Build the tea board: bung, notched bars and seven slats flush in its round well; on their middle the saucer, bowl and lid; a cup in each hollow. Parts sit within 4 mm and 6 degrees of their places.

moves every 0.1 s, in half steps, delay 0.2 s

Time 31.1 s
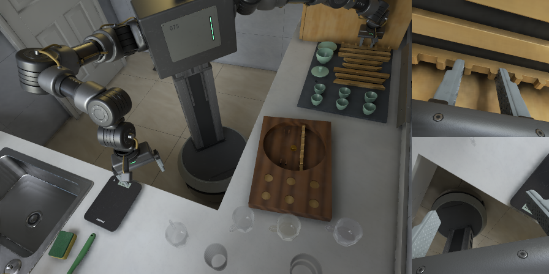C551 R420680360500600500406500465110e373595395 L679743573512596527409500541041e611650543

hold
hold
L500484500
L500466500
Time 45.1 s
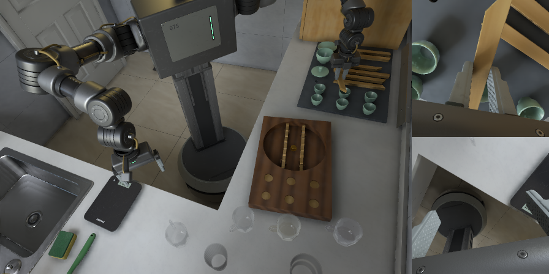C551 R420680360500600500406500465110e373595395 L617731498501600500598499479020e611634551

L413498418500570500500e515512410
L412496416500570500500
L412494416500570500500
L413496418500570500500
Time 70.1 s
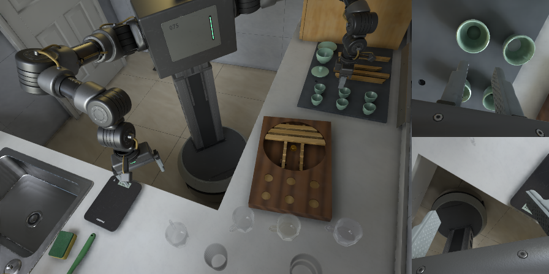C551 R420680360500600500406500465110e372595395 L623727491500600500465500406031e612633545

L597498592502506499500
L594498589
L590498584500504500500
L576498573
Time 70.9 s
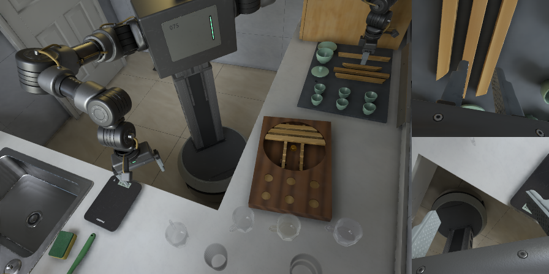C551 R420680360500600500406500465110e372595395 L656726523500600499459499409031e609633555

hold
L500500500
hold
hold
L498512501
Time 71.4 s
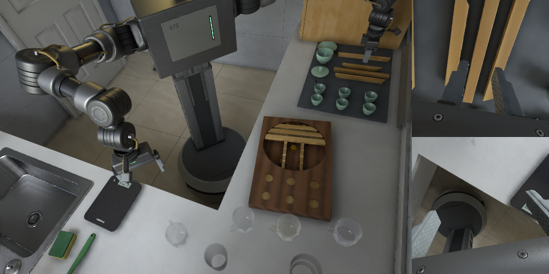C551 R420680360500600500406500465110e372595395 L657726524500600500459500409031e609633555

L498528501
L498552501
L500570500
L500572500
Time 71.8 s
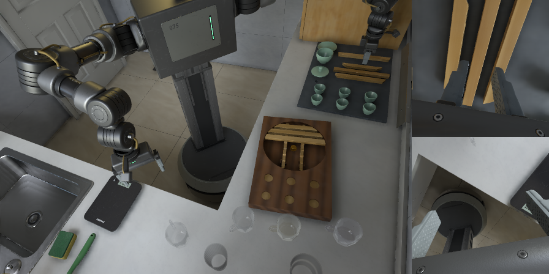C551 R420680360500600500406500465110e372595395 L656732524500600500459500409031e610634553

L500560500
L500544500
L500528500
L498514501
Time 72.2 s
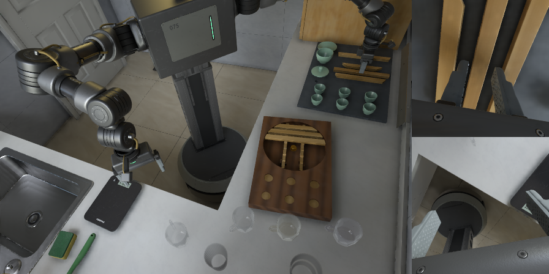C551 R420680360500600500406500465110e372595395 L657744524500600500459500409031e611637547

hold
L500500500
L500500500500500500485
L500500500
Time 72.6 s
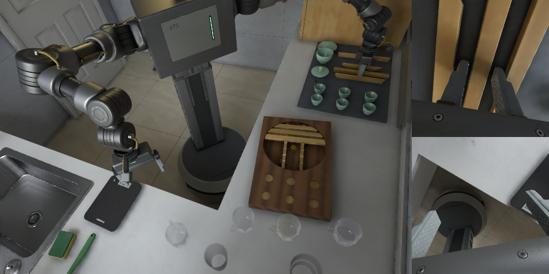C551 R420680360500600500406500465110e372595395 L656746524500600500459500409031e612638546

hold
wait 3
L500484500
L500468500
L497452497
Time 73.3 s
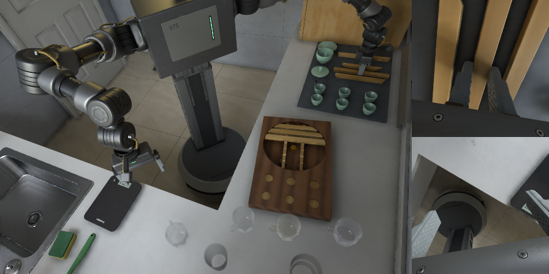C551 R420680360500600500406500465110e372595395 L656746524500600500459500409021e612638546

L488446489
L462450465
L438464439500498500500
L416478416500496500500
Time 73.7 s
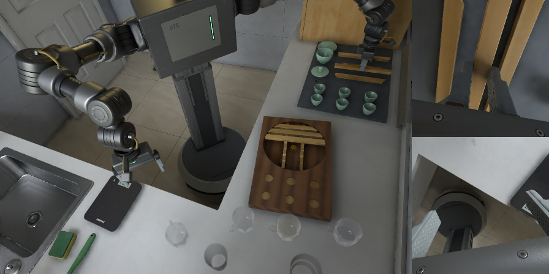C551 R420680360500600500406500465110e372595395 L654736521500600499459500409021e610635552

L407488405501494502500
L401494398
L401496398501496502500
L400496403500496500500
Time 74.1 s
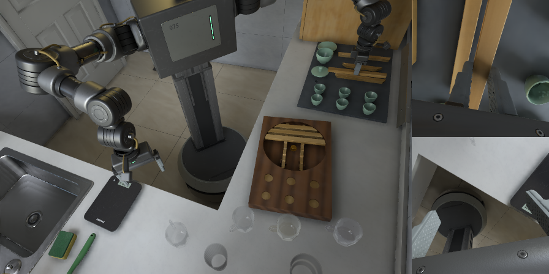C551 R420680360500600500406500465110e372595395 L636732503501600500462500407021e611634550

L400496403500496500500e514498429
L399496401501496502500e513496412
L401494398501494502500
L402496402
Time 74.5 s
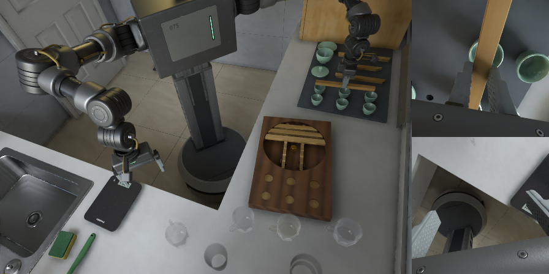C551 R420680360500600500406500465110e372595395 L616732483501600500465500406021e613634536

L401496400500496500500
L399498401498496501500
L401496400498494501500e482500376
L400496403e473498375
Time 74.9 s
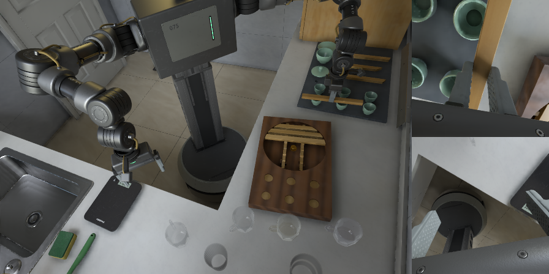C551 R420680360500600500406500465110e372595395 L599731465501600500468501405021e613636514

L402494402500496500500e461502372
L402494402500496500500
L401496400501494502500
L404500403
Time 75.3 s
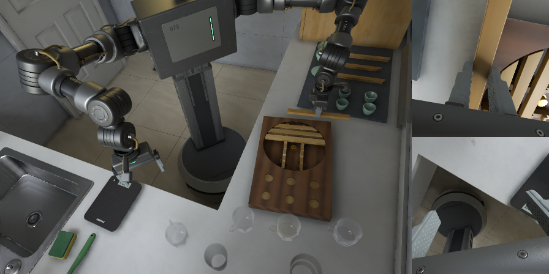C551 R420680360500600500406500465110e372595395 L576730442501600500471500404021e606636488

L408506411500496500500
L423516425
L443526444498498501500
L469534467498498501500
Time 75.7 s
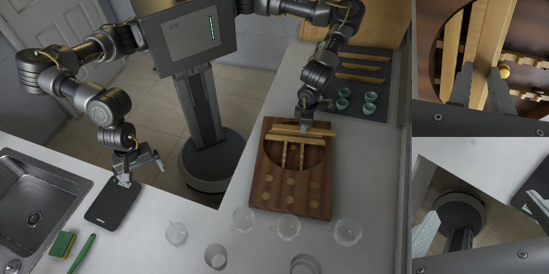C551 R420680360500600500406500465110e372595395 L558732424500600501474501404021e593639466

L488538489
L499534498e492516494
L502530501
L500522500
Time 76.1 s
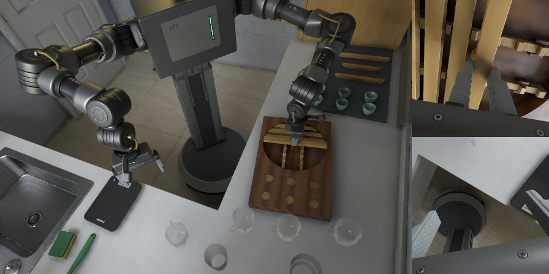C551 R420680360500600500406500465110e372595395 L554738420500600500475500403021e588644462

L500518500
L500512500
hold
hold
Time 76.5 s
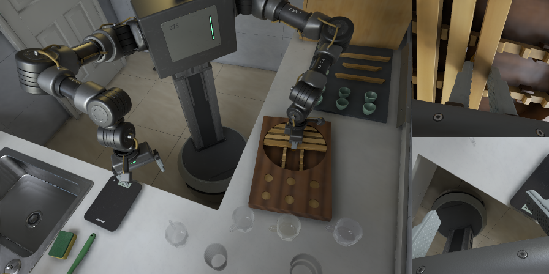C551 R420680360500600500406500465110e372595395 L554742420500600500475500403021e588646461

hold
L500500500
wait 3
L500500500500500500510
hold
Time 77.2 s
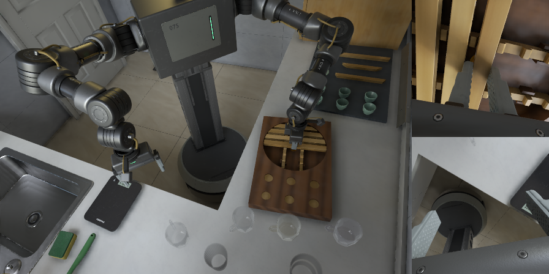C551 R420680360500600500406500465110e372595395 L554742420500600500475500403020e588646461

hold
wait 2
L501500502500500500492
L501496502
L501482502
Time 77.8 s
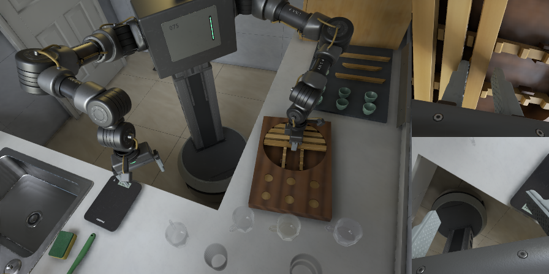C551 R420680360500600500406500465110e372595395 L554742419500600500475500403030e588646461

L501466502
L501448502
L510442512
L531448534500502500500e532448530
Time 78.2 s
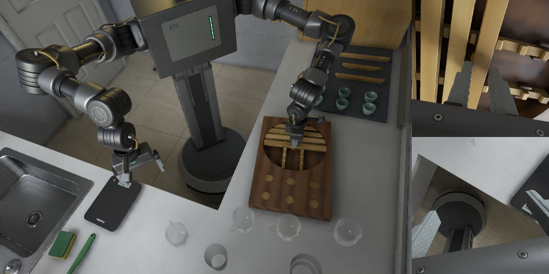C551 R420680360500600500406500465110e372595395 L554735420500600500475500403022e589642462

L556464562500502500509e550450556
L576478588500502500500e566466587
L587490603501504502500e572486608
L594494605
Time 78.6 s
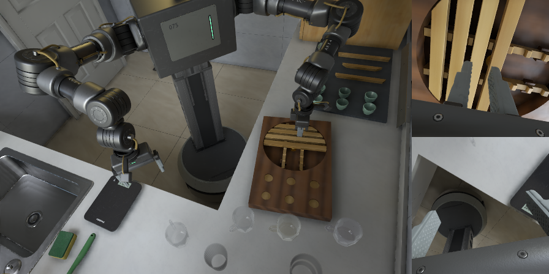C551 R420681360500600500406500465110e372595395 L564729431501600500473500404031e598633473

L593498608500504500500
L592498606
L593500608502504499500
L593500608502504499500e526496634
